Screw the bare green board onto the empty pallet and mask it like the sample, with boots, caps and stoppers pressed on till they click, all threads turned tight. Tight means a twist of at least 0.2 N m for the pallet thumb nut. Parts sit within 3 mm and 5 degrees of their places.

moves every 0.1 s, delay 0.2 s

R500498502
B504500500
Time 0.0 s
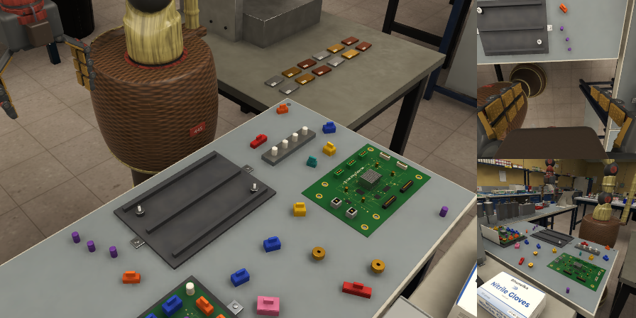C541 R412616423500600500429500429132e432505517

B512500500
B522500500
B527500500
B525500500
B516500500
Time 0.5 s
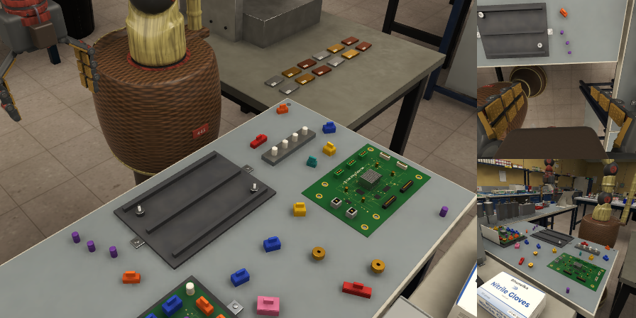C541 R416616420500600500429500429132e435505514

hold
hold
hold
hold
hold
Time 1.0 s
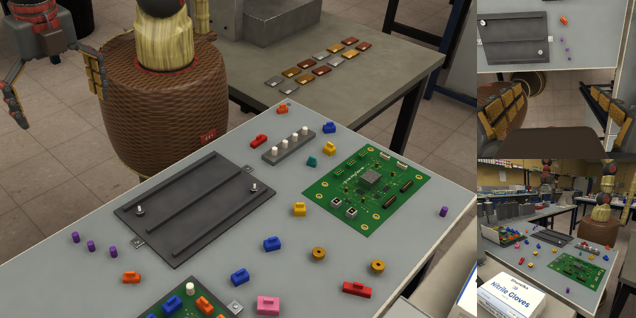C541 R420616416500600500429500429132e440504510

hold
hold
hold
hold
hold
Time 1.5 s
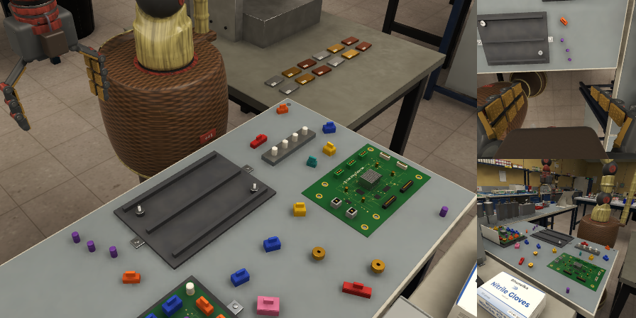C541 R420616415500600500429500429132e440505509

R508500502500500500460
R517501504500500500460
R533503507500500500460
R546505509
R557508511
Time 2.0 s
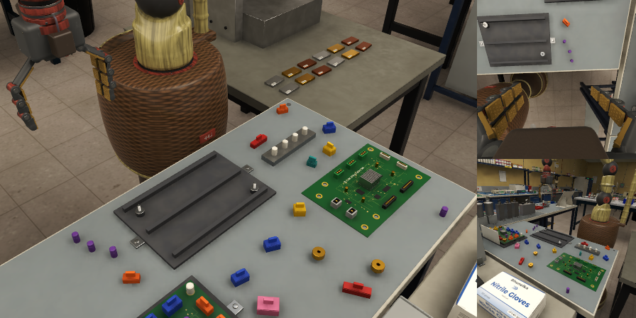C541 R424617416500600500429500429132e441505509

R563509511500500499460
R566509512500500499460
R566509512500500499460
R566509512500500499460
R566509512500500498467
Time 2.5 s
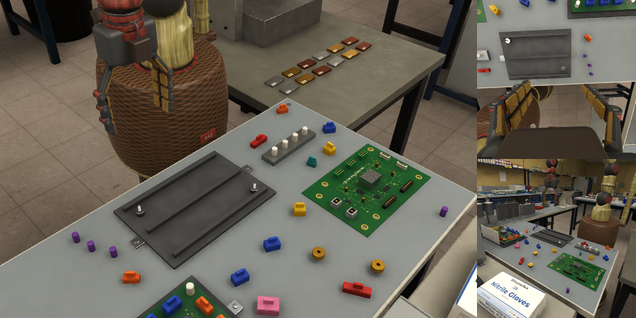C541 R455622421499600500429499430100e448504513

R567509512
R567509512
R567509511
R566510511500500499500
R566510512
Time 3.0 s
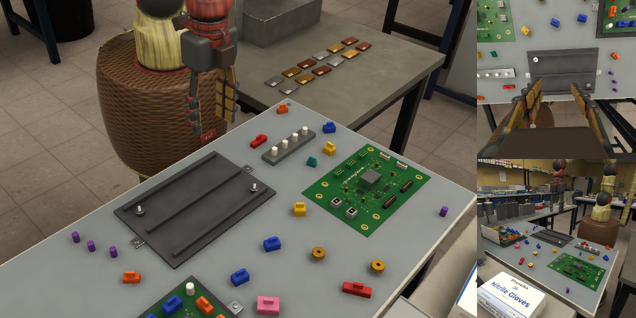C541 R488627426499600500429499430062e457505512

R566510512
R567509512
R566509511
R566509510
R566510510
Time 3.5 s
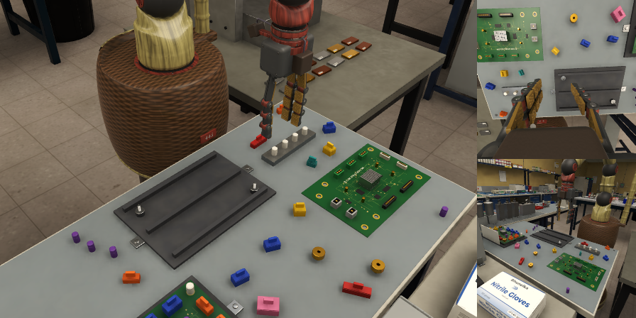C541 R522633432499600500429499430062e470509506

R566510511500501498500
R566510511
R564513510
R561519509500500499500
R549531508
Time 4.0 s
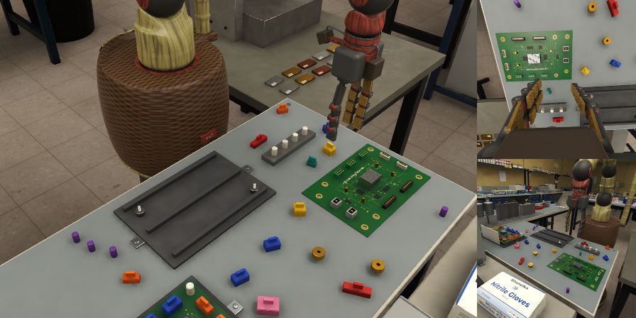C541 R556638438499600500428499430062e488517501

R536542505
R518549503
R507548500
R500538500
R499524499
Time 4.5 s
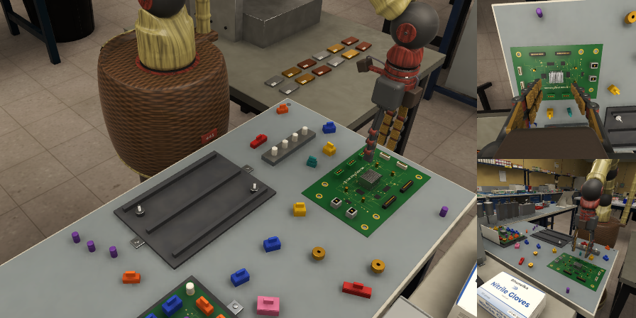C541 R576658441499600500428499430062e505530495

R498511500
hold
hold
hold
hold
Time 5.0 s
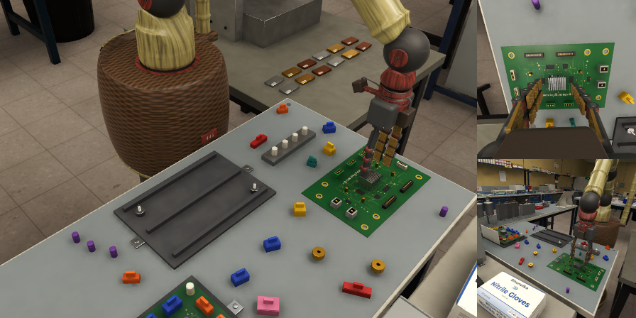C541 R576667441500600500428500430062e509535493

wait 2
R498497500
R497497500
hold
R498498500
hold
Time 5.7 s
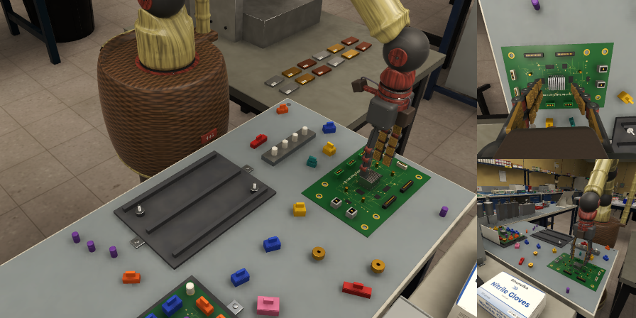C541 R576667441500600500428500430062e509535493

hold
R499503500
R500509500
R499515500
R499517500500500500460
R498515500500500500460
R499511500500500499460
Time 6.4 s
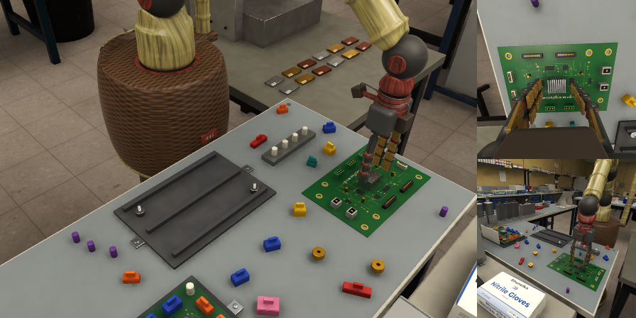C541 R576671440500600500428500430062e510537492

hold
R498501501500500500460
R498498500500500500460
R499499500500500500460
R499498500500500500490
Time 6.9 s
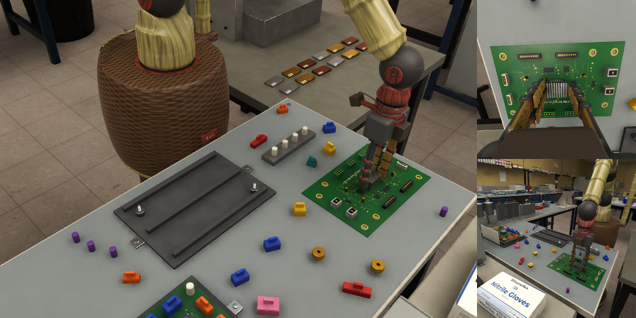C541 R576676440500600500428500430041e512539490

R499498500500500500490
R499498500500500500490
hold
R499493500
R497486500
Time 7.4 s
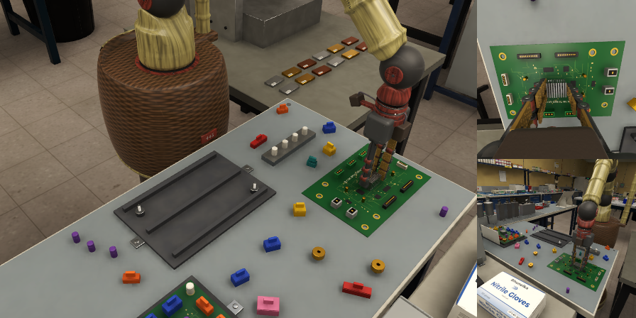C541 R576676440500600500428500430039e512539490

R491474499
R482467498
R468467495
R454475493
R444485491500500500500
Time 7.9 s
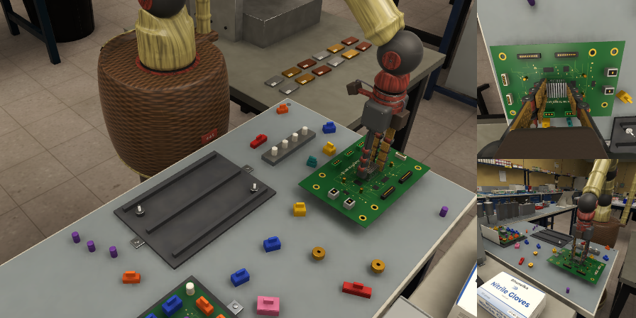C541 R572667440500600500428500430039e507534492

R441493490
R439497490
R439498491
R438497491
R438497490500499501500
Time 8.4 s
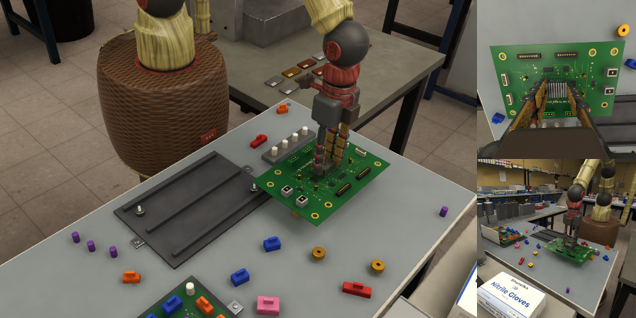C541 R544662435501600500428501430039e491524494

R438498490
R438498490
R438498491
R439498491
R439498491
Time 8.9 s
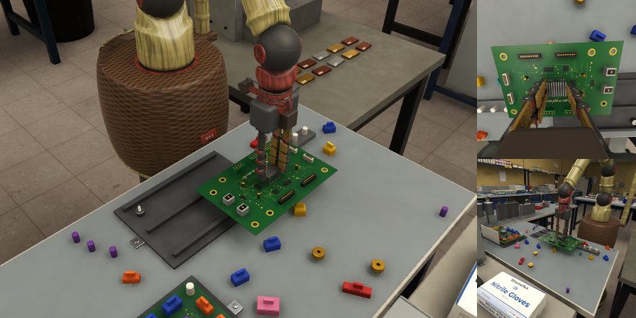C541 R513662430501600500429501430039e476519494

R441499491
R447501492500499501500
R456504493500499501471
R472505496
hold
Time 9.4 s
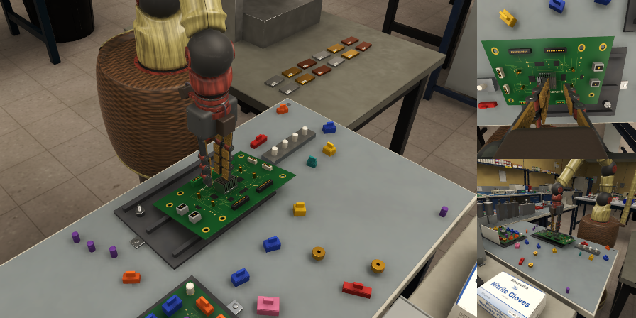C541 R484662425501600500429501429030e463516493

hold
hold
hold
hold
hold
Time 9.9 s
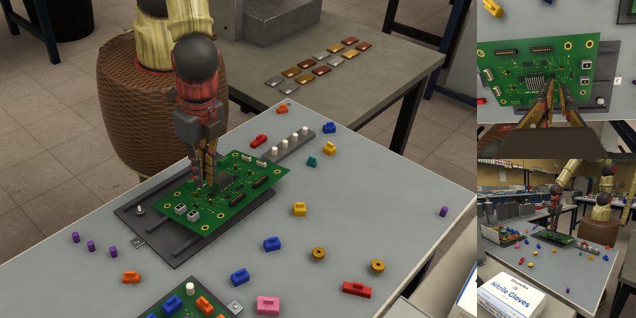C541 R479664424500600500430500429006e460517492

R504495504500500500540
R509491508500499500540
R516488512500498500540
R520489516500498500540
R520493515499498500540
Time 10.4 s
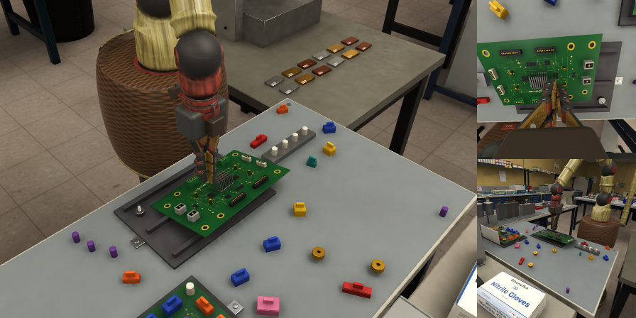C541 R481662426500600500430500428000e461516493

R516496512500498500540
R508499507500499500540
R502499502500500499536
hold
hold
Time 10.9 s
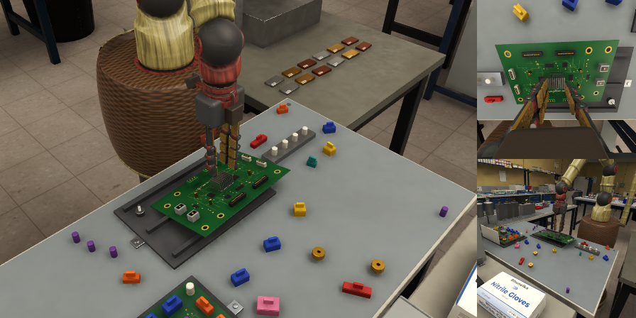C541 R489660431499600500432499427040e464514498

hold
R500498501
hold
R501498502
hold
hold
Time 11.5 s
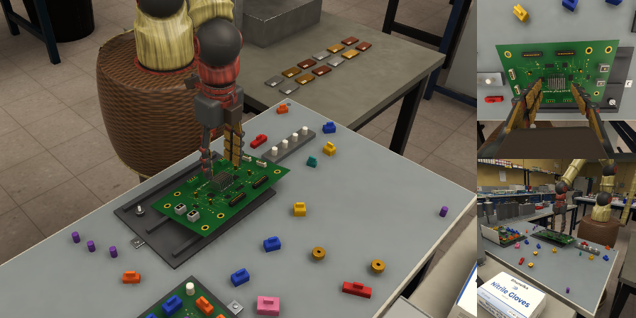C541 R489660431500600500432500427063e463514498

hold
R497500504496500496500
R494502507492500491500
R494504506490500488500
R498506502490500489500
